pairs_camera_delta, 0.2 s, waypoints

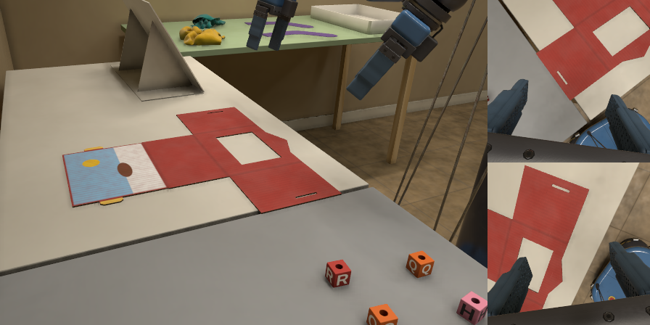R 50 -287 1054, -28 87 40, 54 -20 82, 94. L 192 -130 702, -54 68 49, 35 -35 87, 94. Base. Camera 418, 2 -89 -46

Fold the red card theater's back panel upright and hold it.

R: position x=-1 y=+1 z=+0 rotation rx=+0.0 ry=+0.0 rz=-0.1 | L: position x=-1 y=+0 z=+0 rotation rx=+0.0 ry=+0.0 rz=-0.1 | base forward=+32 left=-32 turn_left=+4.6
